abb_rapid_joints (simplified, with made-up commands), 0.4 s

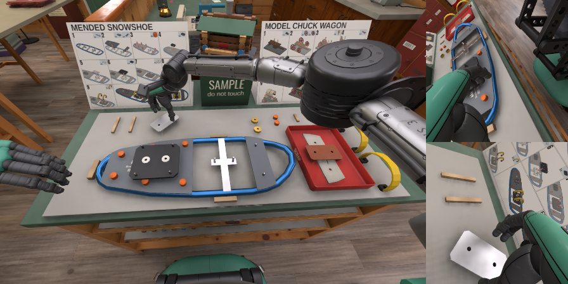R joints 98 2 -105 59 90 -42 13, 601 138 883, 0 -1 -100, 67 74 -1, 66, tips 15 7 125, 24 87 126, 6 87 125, -10 40 66, -21 39 60. L joints -19 59 44 121 110 -105 -68, 296 361 958, 0 0 -100, -1 100 0, 96, tips 15 28 113, 21 -122 114, 4 -123 115, -13 -123 111, -29 -118 91. Torso joints 233. Base. Head -3 43. Camera 141 -4 1278, 63 -5 -78, -6 -100 1
T_ROB_R: MoveAbsJ [98.4,1.7,-104.6,59.4,89.7,-42.0,13.3], v10, fine, tool0;
T_ROB_R: g_MoveTo 65.6;
T_ROB_R: Set_thumb [15.0,6.7,124.6];
T_ROB_R: Set_index [23.8,87.1,125.7];
T_ROB_R: Set_middle [6.3,87.4,125.4];
T_ROB_R: Set_ring [-9.5,39.8,65.9];
T_ROB_R: Set_little [-20.9,38.8,59.7];
T_ROB_L: MoveAbsJ [-18.9,59.2,44.5,121.1,109.9,-104.7,-67.6], v10, fine, tool0;
T_ROB_L: g_MoveTo 96.0;
T_ROB_L: Set_thumb [14.9,28.5,113.4];
T_ROB_L: Set_index [21.2,-121.8,113.7];
T_ROB_L: Set_middle [3.7,-122.8,115.3];
T_ROB_L: Set_ring [-12.8,-123.4,111.2];
T_ROB_L: Set_little [-28.5,-118.3,91.1];
Set_torso [232.9];
Set_base [0.0,0.0,0.0];
Set_head [-3.5,43.1];

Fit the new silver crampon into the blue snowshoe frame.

T_ROB_R: MoveAbsJ [97.4,0.5,-108.0,58.8,88.7,-38.4,15.6], v60, fine, tool0;
T_ROB_R: g_MoveTo 65.5;
T_ROB_R: Set_thumb [15.1,6.4,124.6];
T_ROB_R: Set_index [23.8,86.9,125.8];
T_ROB_R: Set_middle [6.1,87.6,125.4];
T_ROB_R: Set_ring [-9.6,40.1,65.1];
T_ROB_R: Set_little [-21.5,38.7,59.7];
T_ROB_L: MoveAbsJ [-18.8,59.3,44.6,121.2,110.1,-104.7,-67.4], v10, fine, tool0;
T_ROB_L: Set_index [21.2,-121.5,113.0];
T_ROB_L: Set_middle [3.7,-122.8,115.4];
T_ROB_L: Set_ring [-12.7,-123.9,110.7];
T_ROB_L: Set_little [-28.2,-119.2,90.2];
Set_torso [232.1];
Set_base [-0.1,0.0,0.0];
